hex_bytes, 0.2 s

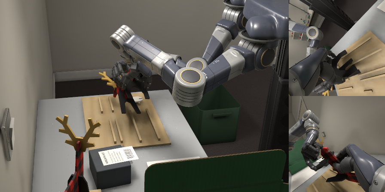R -57 659 1404, 26 37 -89, -81 -42 -41, 0, tips 14 38 124, 18 54 125, 4 51 126, -13 48 121, -28 49 109. L -25 650 1331, -32 92 25, -91 -22 -36, 49, tips 16 -3 125, 15 -91 126, 6 -45 63, -10 -43 56, -22 -42 51. Base. Camera 1662, 1 46 89, 100 -1 0

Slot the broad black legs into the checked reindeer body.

800800800800800800FFF8008008008008008008008008008008008008008008007D28027FF800800800A51800800800800800800800800800800800800800800800800800800
